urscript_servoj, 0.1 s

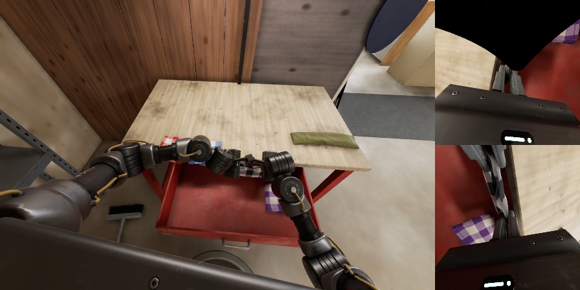R joints 16 5 -31 106 7 -91 -72, 548 -115 831, 49 5 -87, 87 9 49, 5. L joints 51 18 -76 98 -43 -49 38, 540 -19 829, 48 -42 -77, -87 -9 -49, 12. Torso joints 768. Base. Camera 126 14 1459, 63 12 -77, 18 -98 0
servoj([0.2809, 0.0854, -0.5329, 1.8501, 0.1255, -1.5806, -1.2504]) # right
rq_move(243) # right
servoj([0.8972, 0.3228, -1.3351, 1.7079, -0.7442, -0.8471, 0.6658]) # left
rq_move(228) # left
set_torso([0.768])
set_base([0.000, 0.000, 0.0000])

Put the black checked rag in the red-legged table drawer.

servoj([0.2614, 0.0896, -0.5380, 1.8447, 0.1254, -1.5768, -1.2471]) # right
rq_move(239) # right
servoj([0.8900, 0.3235, -1.3645, 1.7033, -0.7166, -0.8392, 0.6676]) # left
rq_move(238) # left
set_torso([0.767])
set_base([0.000, 0.000, -0.0002])
